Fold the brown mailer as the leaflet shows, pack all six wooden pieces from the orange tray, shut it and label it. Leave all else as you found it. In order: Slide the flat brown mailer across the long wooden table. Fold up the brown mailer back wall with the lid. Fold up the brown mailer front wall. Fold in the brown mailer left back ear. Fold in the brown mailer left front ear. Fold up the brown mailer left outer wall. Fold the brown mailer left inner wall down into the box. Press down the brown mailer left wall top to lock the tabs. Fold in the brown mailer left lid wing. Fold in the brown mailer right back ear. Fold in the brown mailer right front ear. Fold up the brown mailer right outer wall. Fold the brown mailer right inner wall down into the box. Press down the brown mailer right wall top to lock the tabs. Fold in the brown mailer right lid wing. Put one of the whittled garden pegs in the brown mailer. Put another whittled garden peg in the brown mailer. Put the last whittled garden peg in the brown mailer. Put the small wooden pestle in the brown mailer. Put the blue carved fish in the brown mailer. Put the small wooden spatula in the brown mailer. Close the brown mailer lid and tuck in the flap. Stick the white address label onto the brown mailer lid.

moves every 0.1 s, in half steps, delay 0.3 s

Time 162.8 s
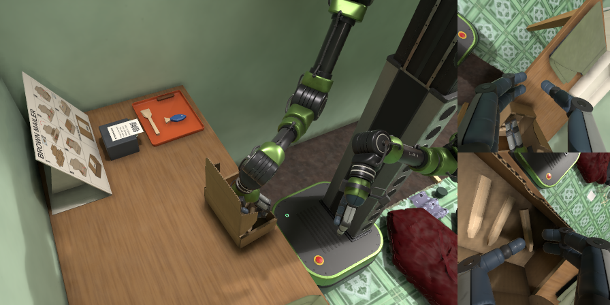C549 R531737404530595493593469480025t500479629i512520630m488521631e575687478 L586709376484591461466458416023t500521646i512480647m488480647e682693424

R461488633502518506500
R454494636502520506500
R451494636502520506500
R453496634502520506500
R453494634502520506500
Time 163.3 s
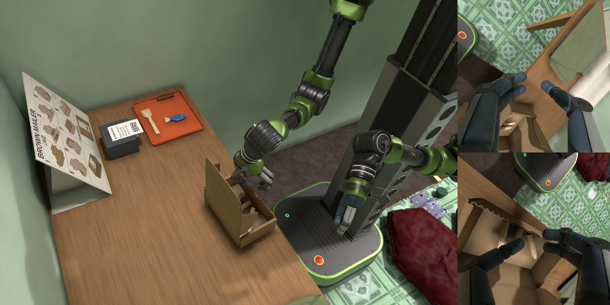C549 R529731426526596490591472470025t500478629i512520630m488521631e581694494 L586709376484591461466458416023t500521646i512480647m488480647e682693424

R450496634503518508500
R445498630503520508500
R435500625505520506500
R425504617505520506500
R416506612506520505500
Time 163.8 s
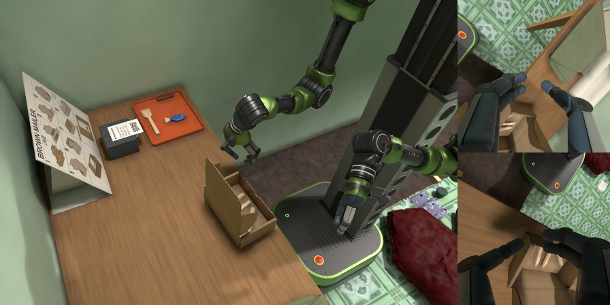C549 R519730453521597488587476458025t500478629i512520630m488521631e585697506 L586709376484591461466458416023t500521646i512480647m488480647e682693424

R412508610508520507500
R409508609508520507500
R409508609508520507500
R408508608508520507500
R410508606506522505500
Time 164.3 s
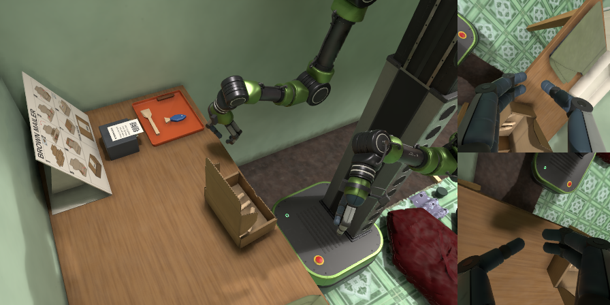C549 R503731476516598489581481445025t500478629i512520630m488521631e583697509 L586709376484591461466458416023t500521646i512480647m488480647e682693424

R410508606506522505500
R410508606508522507500
R408508608508520507500
R408506608508520507500
R408506608508520507500
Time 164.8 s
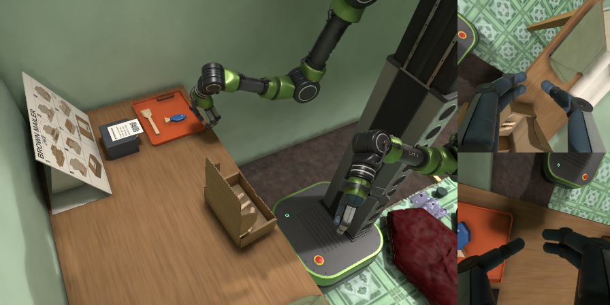C549 R484733498511599491573485433025t500478629i512520630m488521631e572695511 L586709376484591461466458416023t500521646i512480647m488480647e682693424

R410506606506520508500
R410508606506520508500
R410508606506522508500
R410506606508522507500
R408506605508522507500
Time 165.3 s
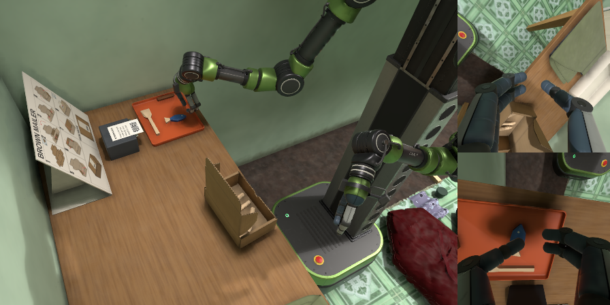C549 R465735520506600493563491423025t500478629i512520630m488521631e558690515 L586709376484591461466458416023t500521646i512480647m488480647e682693424

R408506605506520505500
R408506605506520505500
R425504587505516506500
R454500556
R481498524502506503500
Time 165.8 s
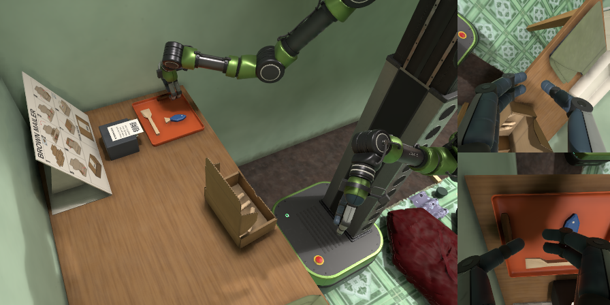C549 R447737542503600497551496414025t500478629i512520630m488521631e540679522 L586709376484591461466458416023t500521646i512480647m488480647e682693424

hold
Rt500497501
Rt500496501
R498496504t500492501i500503501m500503500
R503500498t500481501i500512501m500512500
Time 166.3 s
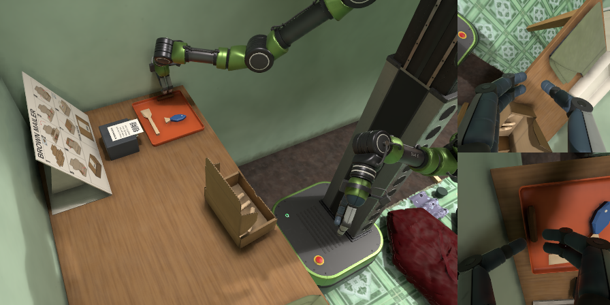C549 R441738548501600499546499411022t500481629i512520630m488521631e534674524 L586709375484591461466458416023t500521646i512480647m488480647e682693424

R508504491t500473507i500517508m500517507
R512506486494500499500t500472507
R515506484t500476505
R517510480493500498500t500485503m500502502
R519512476
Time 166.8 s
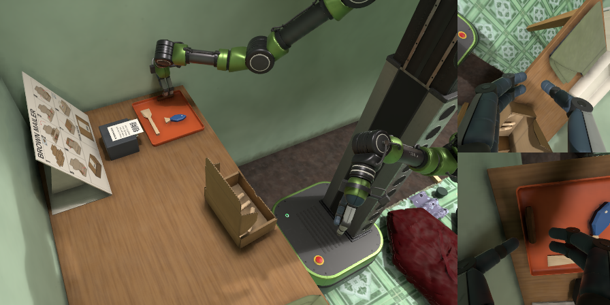C549 R442739547501600499546499411057t500461636i512535637m488535636e536675523 L586709376484591461466458416023t500521646i512480647m488480647e682693424

R520512473495500496500t500508500
R520512473t500514499
R515516479496500498500t500513499
R509520488
R504520495
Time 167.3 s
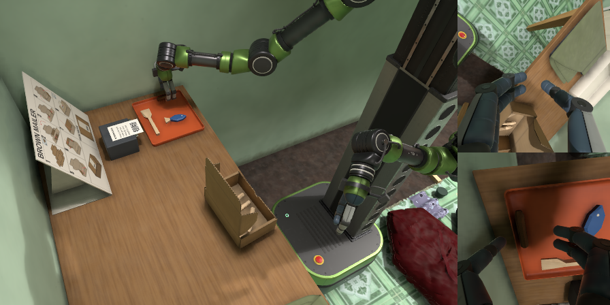C549 R445741543502600496546495411066t500454638i512537638m488537638e538677522 L586709376484591461466458416023t500521646i512480647m488480647e682693424

R503518498
R503512498
R505508494
R507504490
R510502487t500501500
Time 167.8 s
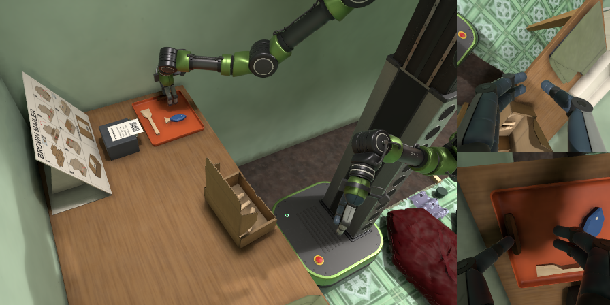C549 R446746541503600495546494412060t500461637i512537638m488537638e538677522 L586709376484591461466458416023t500521646i512480647m488480647e682693424

R510502487
R510502487
R510504487t500502500
R510504487
R508496491
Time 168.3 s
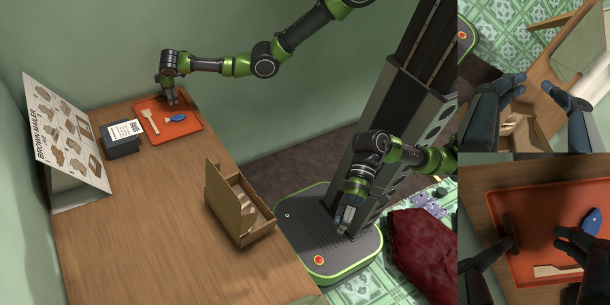C549 R447745540502600495546495412060t500461637i512537638m488537638e540678521 L586709376484591461466458416023t500521646i512480647m488480647e682693424

R506490495
R504488499
hold
Rt500499500
hold
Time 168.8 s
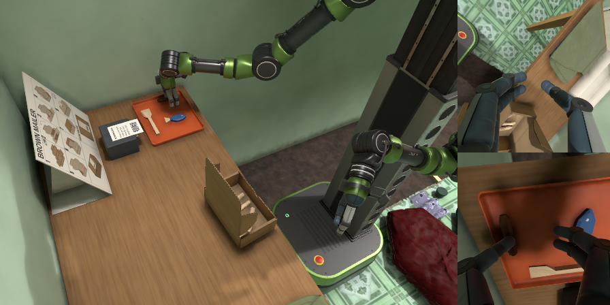C549 R448745538502600495546494412058t500462637i512537638m488537638e541679520 L586709376484591461466458416023t500521646i512480647m488480647e682693424

hold
hold
hold
R502496499
R503496498
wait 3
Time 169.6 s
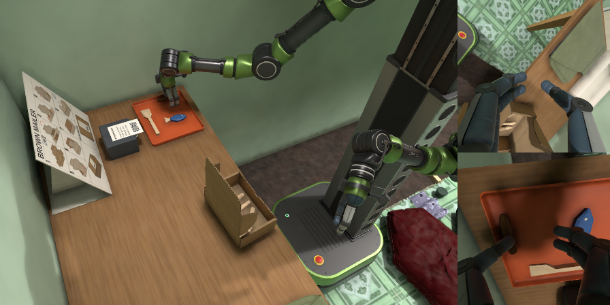C549 R448744538503600495546494412059t500461637i512537638m488537638e541679520 L586709376484591461466458416023t500521646i512480647m488480647e682693424

R498494507501500502500t500504494i500496494m500496494
R492490516504500502500t500512492i500488492m500488492
R488486524t500512494
R487484527504498502500t500511497i500490497m500490497
R489484526504498502500t500503499i500498499m500498499
R489486526504498502500t500503500i500497500m500497500
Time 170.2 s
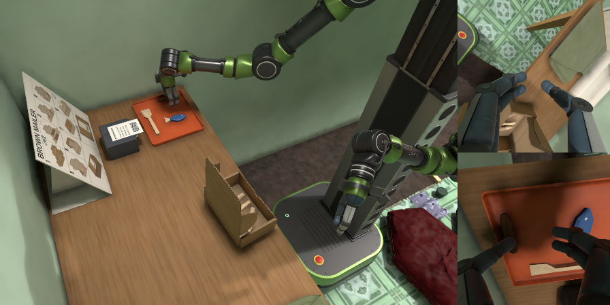C549 R447743539502600496546495412044t500469631i512530632m488530632e540679521 L586709376484591461466458416023t500521646i512480647m488480647e682693424

R488486524504500502500t500502499
R488486524504500502500t500504498i500497499m500497499
R492488516t500501500i500499500m500499500
R497492510t500503499i500498499m500498499
R501496504501500502500t500499501i500500501m500499500
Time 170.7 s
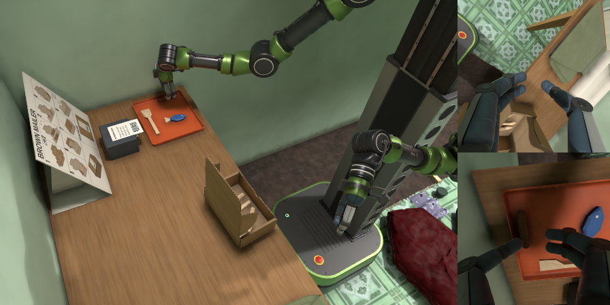C549 R444741544501600498547498412030t500476629i512523631m488524631e538677522 L586709376484591461466458416023t500521646i512480647m488480647e682693424

hold
hold
hold
R505516496
R505534494
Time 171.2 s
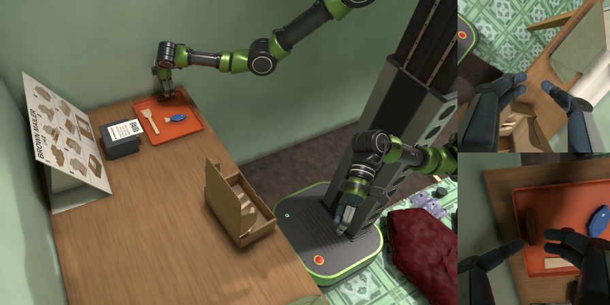C549 R443740546500600499547499412028t500477629i512523631m488522630e537677523 L586709376484591461466458416023t500521646i512480647m488480647e682693424

R505544494
R505540496
R502532499
R503524498
R504518495
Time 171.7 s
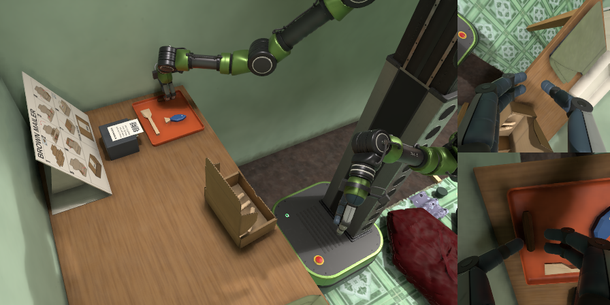C549 R444746546500600499547499412028t500477629i512523631m488522630e537676523 L586709376484591461466458416023t500521646i512480647m488480647e682693424

R506512491
R509512488
R509510488
R510510487
R509510486
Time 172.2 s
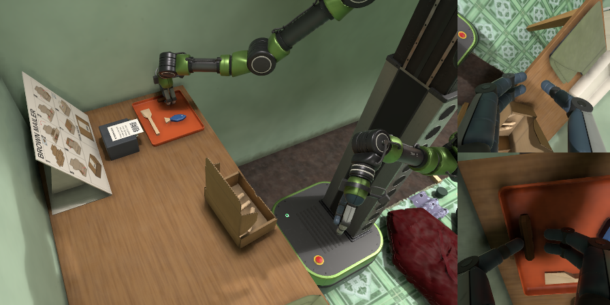C549 R444750545500600499547499412028t500477629i512523631m488522630e537676522 L586709376484591461466458416023t500521646i512480647m488480647e682693424

hold
hold
hold
hold
Rt500504501i500495500m500496501
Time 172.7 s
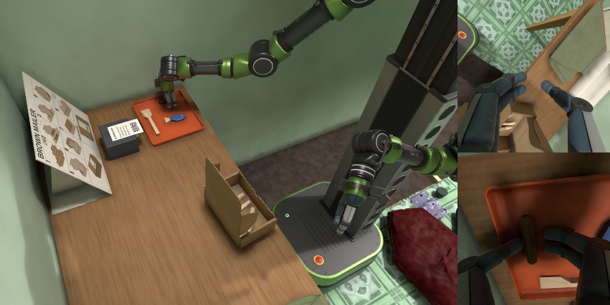C549 R445752542500600500547500412029t500477629i512523631m488522630e538677521 L586709376484591461466458416023t500521646i512480647m488480647e682693424

hold
Rt500504500i500494499m500495500
Rt500505500i500494499m500495499
Rt500505500i500495500m500495500
Ri500495500m500495500
Rt500499500i500495500m500495500
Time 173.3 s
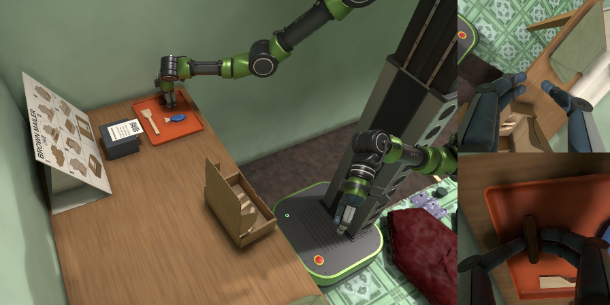C549 R445752542500600500547500412020t500481629i512517631m488518631e538677521 L586709376484591461466458416023t500521646i512480647m488480647e682693424

Rt500501499i500499499m500499499
Rt500503498i500499498m500499498
Rt500506497i500498498m500498498
hold
Rt500504499
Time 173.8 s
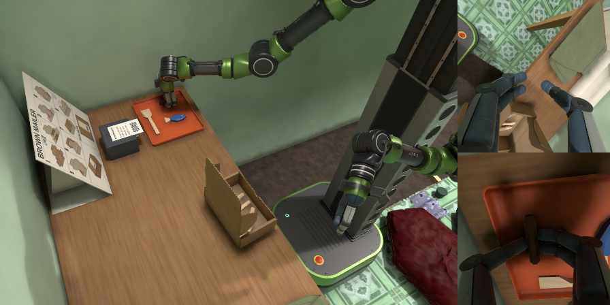C549 R445752542500600500547500412013t500483628i512514630m488514630e538677521 L586709376484591461466458416023t500521646i512480647m488480647e682693424

Ri500497499
hold
hold
hold
hold
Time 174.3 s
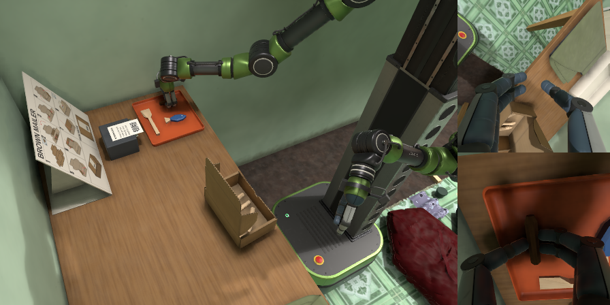C549 R445752542500600500547500412012t500485628i512514630m488514630e538677521 L586709376484591461466458416023t500521646i512480647m488480647e682693424

hold
R503492500
R503484500
R503472500
R503460498
R510442490t500504498i500496498m500496498
R518426477499498498500
R542434449496496498500
R563454421496494498500
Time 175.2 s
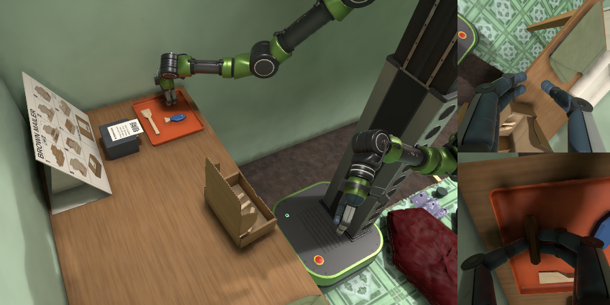C549 R446747542500600499547500412012t500485628i512514630m488514630e540678521 L586709376484591461466458416023t500521646i512480647m488480647e682693424

R581474401495492496500
R588482393496492498500
R588484390495492496500
R590486389495492496500
R590486389495490496500
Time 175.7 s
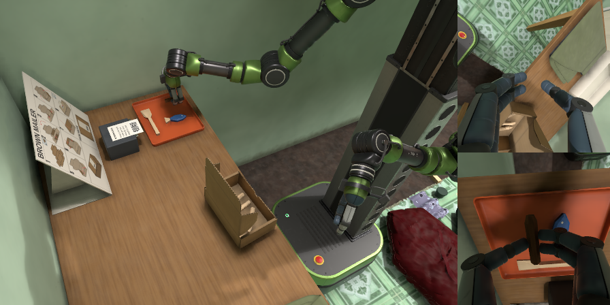C549 R457738527501600497551497414012t500485628i512514630m488514630e552687516 L586709376484591461466458416023t500521646i512480647m488480647e682693424

R590488389495490496500
R590488389495490496500
R588488390495492496500
R588486390495492496500
R588486390495492496500
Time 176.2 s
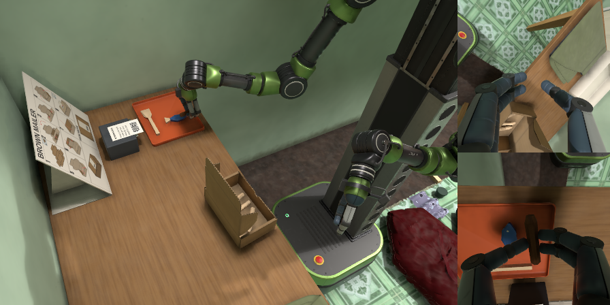C549 R474735505503600494556494417012t500485628i512514630m488514630e566693510 L586709376484591461466458416023t500521646i512480647m488480647e682693424

R588486390494490495500
R588488390494490495500
R588486390494490495500
R589488392495492496500
R589486392495492496500
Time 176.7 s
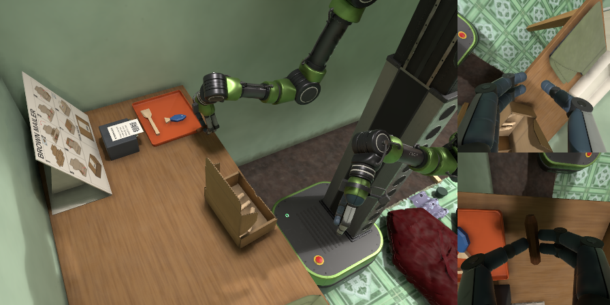C549 R492732482505599491561490421012t500485628i512514630m488514630e576696507 L586709376484591461466458416023t500521646i512480647m488480647e682693424

R586488391495492496500
R580490386495492496500
R571494381495492496500
R559496374496492498500
R550500369498492497500
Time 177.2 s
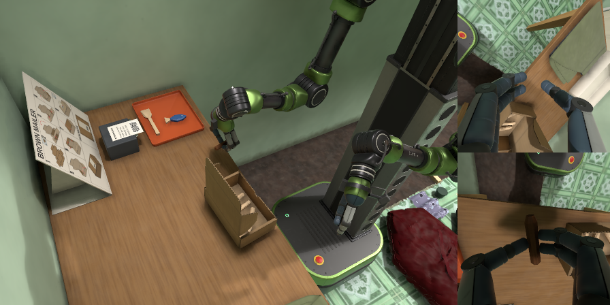C549 R509730460508599489565487425012t500485628i512514630m488514630e581696504 L586709376484591461466458416023t500521646i512480647m488480647e682693424

R543502366499492498500
R542502365499492496500
R541502368499492498500
R541502368499492498500
R541504368499492498500
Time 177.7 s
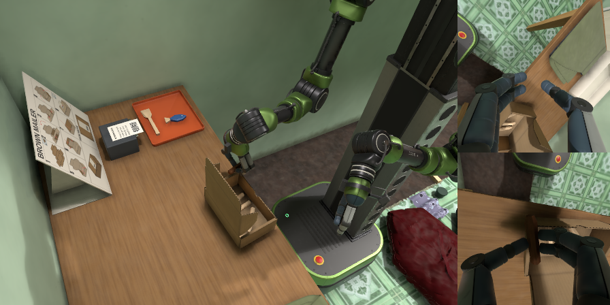C549 R519730433510599489569485429012t500485628i512514630m488514630e578693492 L586709376484591461466458416023t500521646i512480647m488480647e682693424

R541502373499492498500
R530500409
R518500450499496498500
hold
hold
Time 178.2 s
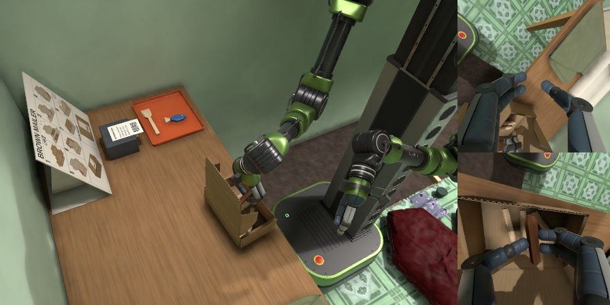C549 R526731407511599489572484433012t500485628i512514630m488514630e575686475 L586709376484591461466458416023t500521646i512480647m488480647e682693424

hold
hold
R500498503
hold
R498498504
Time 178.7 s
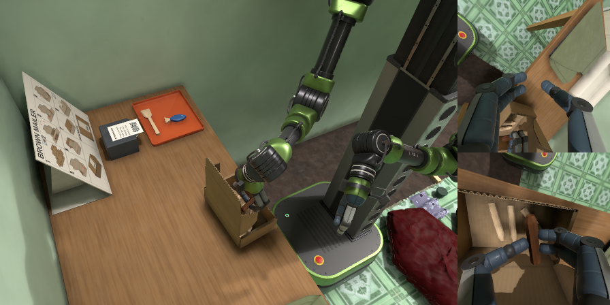C549 R527731405512599489573484433012t500485628i512514630m488514630e574685474 L586709376484591461466458416023t500521646i512480647m488480647e682693424

hold
hold
hold
hold
R476514488
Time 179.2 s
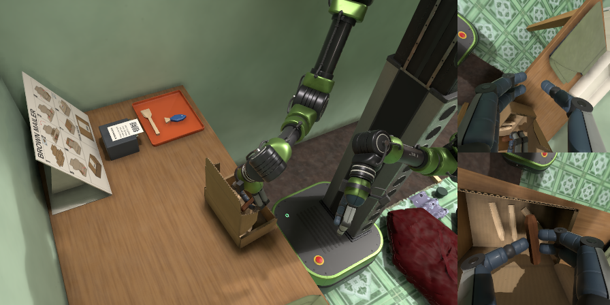C549 R526731405512599489573484433012t500485628i512514630m488514630e574685474 L586709376484591461466458416023t500521646i512480647m488480647e682693424

R455532476
R453558473
R467576482
R487578492
R496566498
R501540502
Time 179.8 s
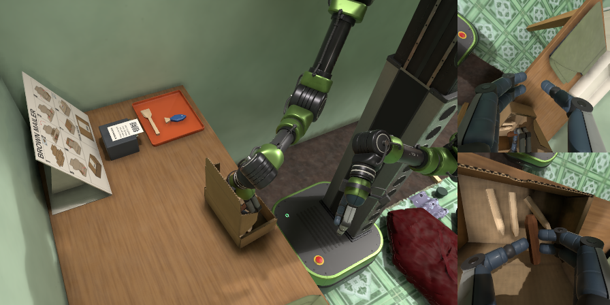C549 R520739401513599490573484433012t500485628i512514630m488514630e570681470 L586709376484591461466458416023t500521646i512480647m488480647e682693424

R501520502
hold
hold
hold
hold
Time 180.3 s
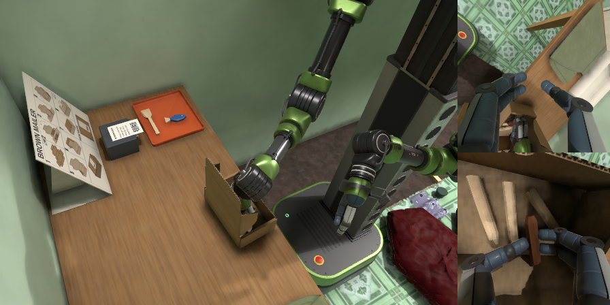C549 R519748401512599489573484433012t500485628i512514630m488514630e569680469 L586709376484591461466458416023t500521646i512480647m488480647e682693424

R502500503
R502504503
R501508502
R500510503
R500510503
R500510503
R501510502
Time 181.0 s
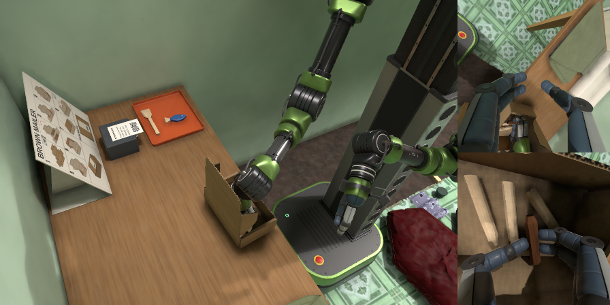C549 R519749401512599489573484433012t500485628i512514630m488514630e569680469 L586709376484591461466458416023t500521646i512480647m488480647e682693424

R501510502498500501500
R501498502500500500500
hold
hold
hold
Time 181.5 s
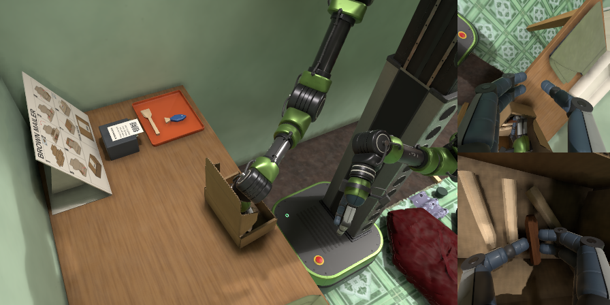C549 R519750400512599489573484433011t500485628i512514630m488514630e569680468 L586709376484591461466458416023t500521646i512480647m488480647e682693424

hold
hold
R502498503t500503499m500497499
Rt500501500i500499500m500499500
Rt500499500i500501500m500501500
Rt500498500i500502500m500502500
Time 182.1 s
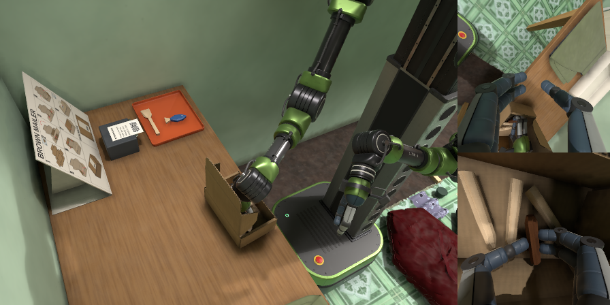C549 R519750401512599489573484433012t500485628i512514630m488514630e569680468 L586709376484591461466458416023t500521646i512480647m488480647e682693424

Rt500497500i500503500m500503500
Rt500496500i500504500m500504500
Ri500504500
hold
hold
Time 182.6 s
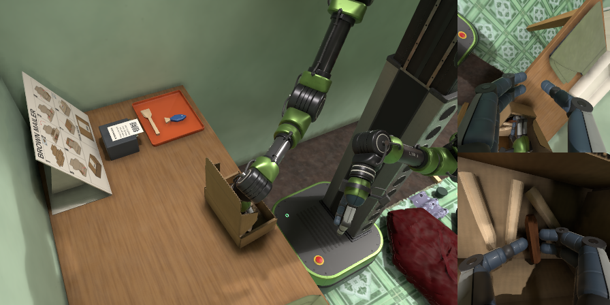C549 R519750401512599489573484433018t500482629i512517631m488517631e569680469 L586709376484591461466458416023t500521646i512480647m488480647e682693424

hold
hold
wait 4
R500488503
R501476502
R502446503i500501500m500501500
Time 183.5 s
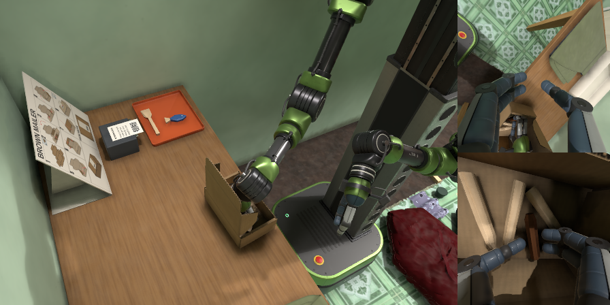C549 R519750401512599489573484433023t500480629i512520631m488519631e569680469 L586709376484591461466458416023t500521646i512480647m488480647e682693424

R506422505t500499500
R524406522
R545410544t500499501m500501500
R535432578500504500500
R513460602500506500500
